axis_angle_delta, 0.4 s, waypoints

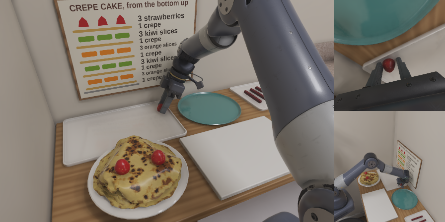R 639 -176 21, 22 36 -91, -85 52 1, 37. Base. Camera 107 256 437, 64 -55 -53, -65 -76 -1

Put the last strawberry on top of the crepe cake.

position: 0.0 0.0 0.0; rotation: -0.11 -0.98 -0.18 0.1; gripper: 3.1
base: 0.0 0.0 0.0
